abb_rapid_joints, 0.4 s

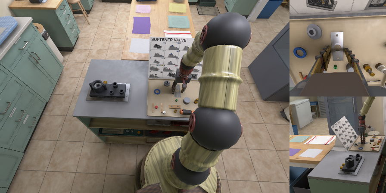R joints 28 17 33 98 0 31 -7, 488 -239 25, -1 0 -100, -36 -93 0, 52. Torso joints 266. Camera 42 166 862, 49 -17 -86, -32 -95 0
MoveAbsJ [27.8,17.5,33.4,98.3,0.3,31.0,-6.9], vmax, fine, tool0;
g_MoveTo 52.5;
Set_torso [265.5];

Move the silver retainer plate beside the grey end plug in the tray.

MoveAbsJ [27.3,15.6,32.8,99.3,0.4,32.2,-6.5], vmax, fine, tool0;
g_MoveTo 57.5;
